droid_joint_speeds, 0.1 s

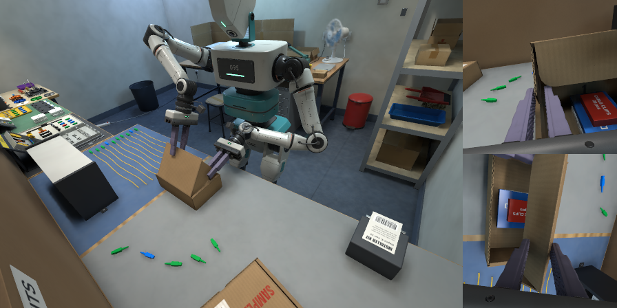R joints 123 10 -125 103 -93 56 3, 526 -35 168, 47 -1 -88, 88 -1 47, 35. L joints 16 32 -58 123 -40 -69 71, 516 116 112, 97 -2 -23, -2 -100 0, 16. Torso joints 360. Base. Camera 900 611 660, -58 -54 -60, -62 78 -11

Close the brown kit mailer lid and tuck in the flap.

[-0.16, -0.02, 0.10, -0.26, 0.37, 0.07, -0.37, 0.69, -0.21, 0.34, -0.24, 0.46, -0.30, -0.15, -0.02, 0.87, 0.003, 0.000, 0.000, 0.00]
